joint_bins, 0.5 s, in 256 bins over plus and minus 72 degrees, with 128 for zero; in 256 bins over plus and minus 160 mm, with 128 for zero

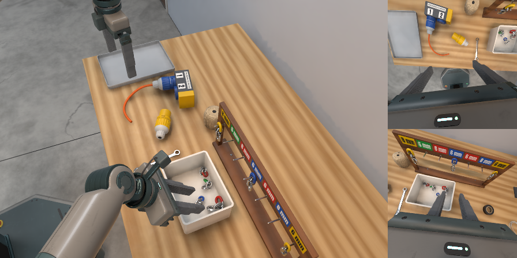R joints -21 110 20 125 -111 56 -118, 590 -474 205, 62 -11 -78, -13 -99 3, 43. L joints 116 7 -93 72 115 -98 66, 624 -29 319, 0 0 -100, 0 -100 0, 128. Torso joints 598. Camera 417 -736 900, 34 51 -79, 84 -55 0

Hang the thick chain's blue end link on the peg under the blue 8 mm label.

83 135 149 119 59 122 183 85 128 128 128 128 128 128 128 255 127
